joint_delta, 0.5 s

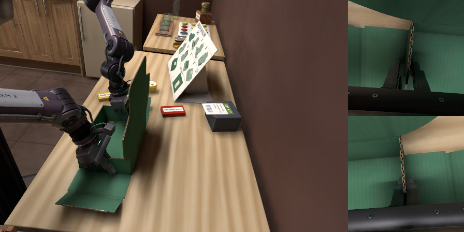R joints 62 37 -107 96 -32 -47 129, 480 -120 23, 49 1 -87, 2 -100 0, 3. L joints 54 35 -88 90 -57 -40 134, 466 125 26, 26 1 -97, 2 -100 0, 22. Torso joints 860. Base. Camera 664 -585 608, -3 80 -60, 99 11 11

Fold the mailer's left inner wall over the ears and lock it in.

R496492486489528493489497 L502532506569497460522503 B500500500
